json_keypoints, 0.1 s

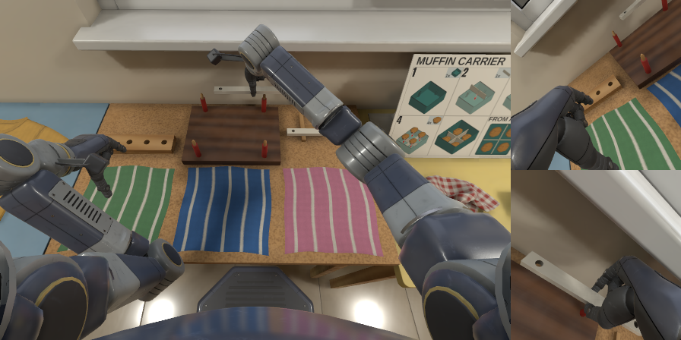R 672 7 126, 3 0 -100, 100 -1 3, 8, tips 15 30 124, 15 62 125, 6 45 63, -10 42 57, -22 42 51. L 369 325 153, 0 0 -100, -100 0 0, 72, tips 15 12 123, 15 -106 124, 6 -44 74, -10 -40 66, -21 -39 60. Base. Head 0 60. Camera 100 1 622, 50 0 -87, 0 -100 0
{"right": {"points": [668.2, 7.1, 245.6, 657.3, 7.2, 125.3, 685.8, 7.0, 126.1], "thumb": [14.9, 29.8, 124.2], "index": [15.5, 61.5, 125.1], "middle": [6.3, 45.0, 63.1], "ring": [-10.0, 41.6, 56.6], "little": [-21.8, 41.8, 51.1]}, "left": {"points": [368.5, 325.0, 273.0, 322.7, 325.0, 152.9, 414.7, 324.9, 153.1], "thumb": [15.3, 12.3, 122.7], "index": [15.3, -105.9, 123.6], "middle": [6.1, -43.6, 74.3], "ring": [-9.8, -40.0, 65.8], "little": [-21.2, -38.6, 59.9]}, "base": [0.0, 0.0, 0.000], "head": [0.001, 1.049]}

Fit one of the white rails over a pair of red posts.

{"right": {"points": [671.0, 50.2, 243.7, 664.8, 50.4, 123.5, 684.8, 50.3, 124.1], "thumb": [15.9, 42.8, 120.3], "index": [17.7, 47.9, 120.6], "middle": [6.3, 45.4, 62.8], "ring": [-10.1, 41.7, 56.6], "little": [-21.4, 41.7, 51.0]}, "left": {"points": [368.5, 325.2, 272.9, 322.4, 325.2, 152.9, 414.9, 325.1, 153.0], "thumb": [15.4, 12.4, 122.6], "index": [15.2, -106.1, 123.6], "middle": [6.0, -43.4, 74.6], "ring": [-9.8, -40.1, 65.8], "little": [-21.0, -38.6, 60.0]}}
